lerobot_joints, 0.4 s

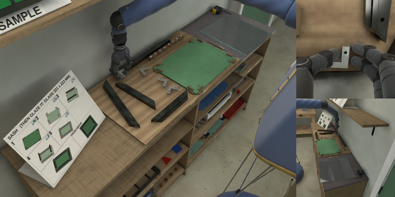R joints 94 14 -126 65 -59 17 69, 946 -121 43, 0 0 -100, 25 97 0, 25, tips 0 -24 177, 15 23 178, -15 23 178. Torso joints 828. Base. Camera 162 823 1124, 37 -58 -73, -84 -54 0
{"j1.pos": 93.9, "j2.pos": 14.2, "j3.pos": -125.8, "j4.pos": 65.3, "j5.pos": -58.9, "j6.pos": 16.9, "j7.pos": 69.4, "grip.pos": 16, "thumb_x.pos": 0.0, "thumb_y.pos": -24.5, "thumb_z.pos": 176.6, "index_x.pos": 15.2, "index_y.pos": 23.0, "index_z.pos": 178.1, "middle_x.pos": -15.2, "middle_y.pos": 23.0, "middle_z.pos": 178.1, "t1.pos": 828.1, "forward.pos": 0.0, "left.pos": 0.0, "turn_left.pos": 0.0}

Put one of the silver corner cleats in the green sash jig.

{"j1.pos": 94.0, "j2.pos": 14.2, "j3.pos": -125.8, "j4.pos": 65.3, "j5.pos": -58.9, "j6.pos": 16.9, "j7.pos": 69.4, "grip.pos": 7, "thumb_x.pos": 0.0, "thumb_y.pos": -16.5, "thumb_z.pos": 176.7, "index_x.pos": 15.2, "index_y.pos": 15.3, "index_z.pos": 178.2, "middle_x.pos": -15.2, "middle_y.pos": 15.3, "middle_z.pos": 178.2, "t1.pos": 828.1, "forward.pos": 0.0, "left.pos": 0.1, "turn_left.pos": 0.0}
